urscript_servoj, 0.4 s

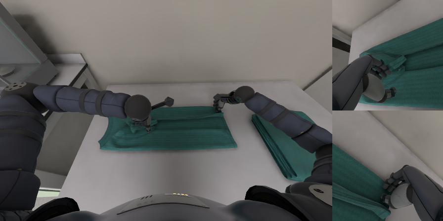R joints 38 61 -45 105 48 -65 38, 545 -338 20, -7 0 -100, 100 0 -7, 12, tips 15 33 125, 21 60 126, 4 61 125, -12 61 122, -28 63 109. L joints 86 30 -93 130 62 -101 119, 390 71 99, -20 -7 -98, -92 -33 21, 33, tips 15 -23 124, 21 -70 125, 4 -71 125, -13 -71 122, -27 -73 109. Torso joints 564. Base. Head -3 52. Camera 125 -4 549, 62 -3 -78, -5 -100 0
servoj([0.6632, 1.0716, -0.7933, 1.8274, 0.8390, -1.1383, 0.6580]) # right
rq_move(223) # right
set_thumb([0.015, 0.033, 0.125]) # right
set_index([0.021, 0.060, 0.126]) # right
set_middle([0.004, 0.061, 0.125]) # right
set_ring([-0.012, 0.061, 0.122]) # right
set_little([-0.028, 0.063, 0.109]) # right
servoj([1.5022, 0.5190, -1.6240, 2.2773, 1.0900, -1.7654, 2.0757]) # left
rq_move(168) # left
set_thumb([0.015, -0.023, 0.124]) # left
set_index([0.021, -0.070, 0.125]) # left
set_middle([0.004, -0.071, 0.125]) # left
set_ring([-0.013, -0.071, 0.122]) # left
set_little([-0.027, -0.073, 0.109]) # left
set_torso([0.564])
set_base([0.000, 0.000, 0.0000])
set_head([-0.0506, 0.8999])

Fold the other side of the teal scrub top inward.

servoj([0.6353, 1.0911, -0.7884, 1.8568, 0.8104, -1.1076, 0.6858]) # right
rq_move(171) # right
set_thumb([0.015, 0.021, 0.125]) # right
set_index([0.022, 0.076, 0.125]) # right
set_middle([0.004, 0.075, 0.125]) # right
set_ring([-0.012, 0.073, 0.122]) # right
set_little([-0.028, 0.074, 0.109]) # right
rq_move(169) # left
set_thumb([0.015, -0.022, 0.124]) # left
set_ring([-0.013, -0.070, 0.121]) # left
set_little([-0.028, -0.072, 0.109]) # left
set_base([0.000, 0.000, 0.0001])
set_head([-0.0524, 0.8996])
